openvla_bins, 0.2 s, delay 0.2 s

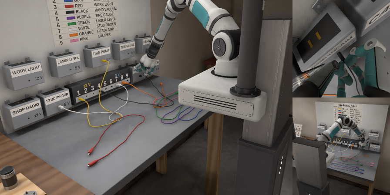R -23 -157 1627, -34 67 65, 64 68 -36, 26, tips 0 28 100, 25 -9 109, 10 15 145, -10 14 145, -25 -9 108. Base. Camera 526, -5 -93 -36

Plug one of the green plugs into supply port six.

144 123 111 128 128 128 47 128 128 128 128 128 128 128 128 128 126 129 128 128 128 128 128 128 128
